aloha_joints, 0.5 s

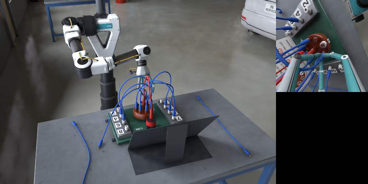R joints 72 -2 -86 101 -130 101 155, 400 193 135, 39 2 -92, -51 84 -20, 10, tips 0 -9 198, 7 6 197, -15 6 198. Torso joints 437. Base. Camera 1531 -144 935, -82 21 -54, 25 97 -1
[1.263, -0.039, -1.503, 1.770, -2.276, 1.759, 2.703, 0.06, 0.000, -0.009, 0.198, 0.007, 0.006, 0.197, -0.015, 0.006, 0.198, 0.437, 0.000, 0.000, 0.000]

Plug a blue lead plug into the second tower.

[1.249, -0.040, -1.518, 1.752, -2.289, 1.740, 2.696, 0.20, 0.000, 0.018, 0.186, -0.024, -0.014, 0.180, 0.023, -0.013, 0.180, 0.436, 0.000, 0.000, 0.000]
